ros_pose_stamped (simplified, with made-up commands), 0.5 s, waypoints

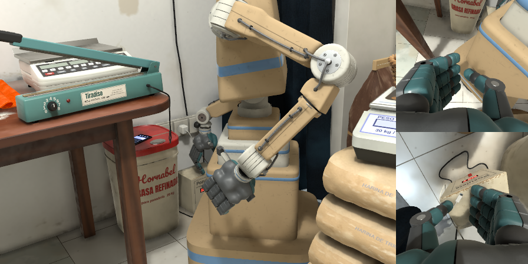R 282 -423 225, 1 -1 -100, 90 43 0, 42, tips 0 -36 180, 43 32 184, 14 31 184, -14 31 184, -43 31 184. L 80 308 443, 44 -54 -72, -66 -74 14, 7, tips 0 18 180, 43 -15 183, 14 -15 183, -14 -15 183, -43 -15 183. Camera -139 1586 1120, 21 -92 -33, -98 -20 -5
right_pose: {position: {x: 0.2818, y: -0.4225, z: 0.2247}, orientation: {x: 0.532, y: 0.846, z: -0.001, w: 0.004}}
right_gripper: {position: 0.0419}
right_thumb: {thumb_x: 0.0000, thumb_y: -0.0362, thumb_z: 0.1799}
right_index: {index_x: 0.0427, index_y: 0.0315, index_z: 0.1836}
right_middle: {middle_x: 0.0142, middle_y: 0.0315, middle_z: 0.1836}
right_ring: {ring_x: -0.0142, ring_y: 0.0315, ring_z: 0.1836}
right_little: {little_x: -0.0427, little_y: 0.0315, little_z: 0.1836}
left_pose: {position: {x: 0.0797, y: 0.3077, z: 0.4430}, orientation: {x: 0.874, y: -0.308, z: 0.322, w: 0.195}}
left_gripper: {position: 0.0071}
left_thumb: {thumb_x: 0.0000, thumb_y: 0.0180, thumb_z: 0.1800}
left_index: {index_x: 0.0427, index_y: -0.0149, index_z: 0.1832}
left_middle: {middle_x: 0.0142, middle_y: -0.0149, middle_z: 0.1832}
left_ring: {ring_x: -0.0142, ring_y: -0.0149, ring_z: 0.1832}
left_little: {little_x: -0.0427, little_y: -0.0149, little_z: 0.1832}

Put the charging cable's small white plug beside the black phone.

right_pose: {position: {x: 0.2790, y: -0.4323, z: 0.2236}, orientation: {x: 0.533, y: 0.846, z: -0.002, w: 0.005}}
right_gripper: {position: 0.0581}
right_thumb: {thumb_x: 0.0000, thumb_y: -0.0470, thumb_z: 0.1799}
right_index: {index_x: 0.0427, index_y: 0.0376, index_z: 0.1836}
right_middle: {middle_x: 0.0142, middle_y: 0.0364, middle_z: 0.1836}
right_ring: {ring_x: -0.0142, ring_y: 0.0364, ring_z: 0.1836}
right_little: {little_x: -0.0427, little_y: 0.0364, little_z: 0.1836}
left_pose: {position: {x: 0.0795, y: 0.3077, z: 0.4430}, orientation: {x: 0.874, y: -0.307, z: 0.322, w: 0.195}}
left_gripper: {position: 0.0079}
left_thumb: {thumb_x: 0.0000, thumb_y: 0.0183, thumb_z: 0.1798}
left_index: {index_x: 0.0427, index_y: -0.0148, index_z: 0.1836}
left_middle: {middle_x: 0.0142, middle_y: -0.0148, middle_z: 0.1836}
left_ring: {ring_x: -0.0142, ring_y: -0.0148, ring_z: 0.1836}
left_little: {little_x: -0.0427, little_y: -0.0148, little_z: 0.1836}
